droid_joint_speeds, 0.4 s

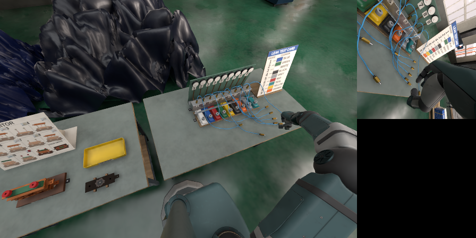R joints -29 53 72 16 -40, 700 336 982, 31 -28 -91, 50 86 -9, 10, tips 18 29 106, 18 64 108, 6 43 74. Torso joints 708. Base. Head 70 60. Camera -38 236 1643, 17 47 -87, 94 -34 0

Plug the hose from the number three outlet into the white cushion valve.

[-0.01, 0.30, -0.02, -0.27, -0.01, 0.90, 0.000, 0.000, 0.000, 0.000, 0.000, 0.000, 0.000, 0.000, 0.000, 0.000, 0.000, 0.000, 0.000, 0.00, 0.00]
